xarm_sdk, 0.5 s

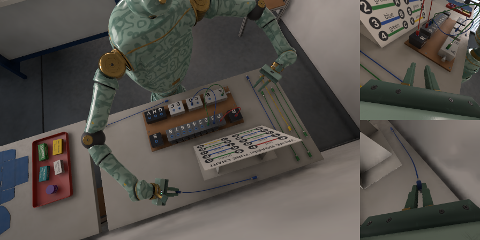R 599 -399 894, 50 46 -74, 67 -74 -1, 12. L 494 316 917, 0 -82 -57, -100 0 1, 24. Base. Camera 610 -293 1801, -29 17 -94, 66 75 -7
right.set_servo_cartesian([599.2, -398.5, 894.0, -179.1, -42.5, 41.4])
right.set_gripper_position(91)
left.set_servo_cartesian([493.5, 316.0, 916.8, 179.1, -55.3, -89.2])
left.set_gripper_position(183)
base.move(0.0, 0.0, 0.0)

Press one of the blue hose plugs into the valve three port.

right.set_servo_cartesian([578.9, -423.5, 900.3, -179.3, -42.4, 44.1])
right.set_gripper_position(10)
left.set_servo_cartesian([493.5, 316.0, 916.7, 179.2, -55.3, -89.3])
base.move(0.1, -0.1, 0.0)
